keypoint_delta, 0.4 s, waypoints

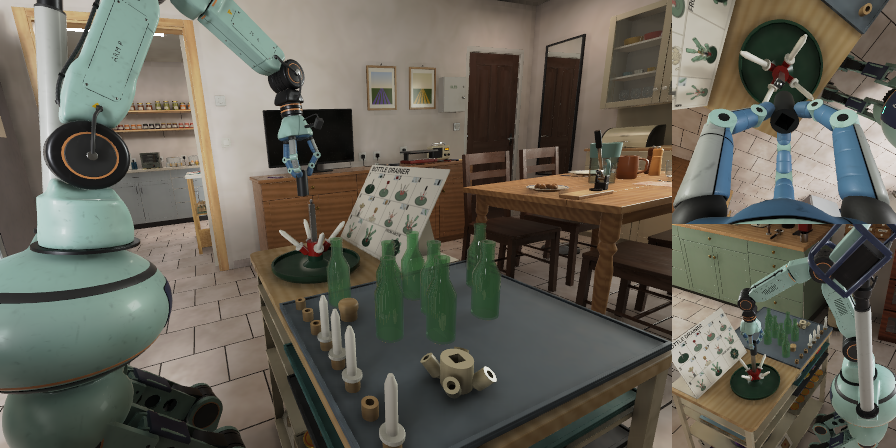R -101 65 910, 8 99 -7, -93 5 -37, 26, tips 0 -20 146, 18 11 146, -18 10 146. Base. Camera 344, -1 23 97, 100 6 0

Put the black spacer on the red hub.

R521507500470504489499498500t500511495i486492493m515491492 B500500500
